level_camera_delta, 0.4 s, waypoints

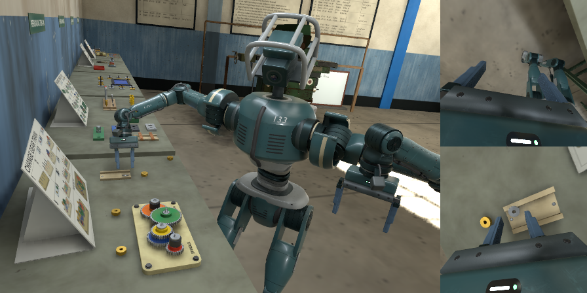R -341 561 1200, 14 92 -37, -98 8 -19, 46. L 392 399 676, 1 100 1, -83 0 56, 110. Base. Camera 607, 3 34 94, 100 -10 0

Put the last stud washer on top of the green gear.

R503527487500500500469 L500500500 B500500500
